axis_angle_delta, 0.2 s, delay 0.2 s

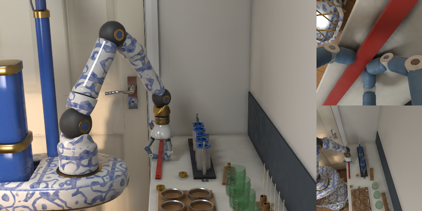R 358 222 0, 0 -1 -100, 100 -1 0, 13, tips 0 -28 131, 2 4 130, -10 6 129. Base. Camera 361 -1640 720, -1 97 -26, 100 0 -3

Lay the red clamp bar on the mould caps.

position: 0.2 0.0 5.8; gripper: 0.0; thumb: 0.0 0.9 -0.5; index: -1.0 -0.8 -1.1; middle: 0.9 -0.6 -0.7
base: 0.0 0.0 0.0
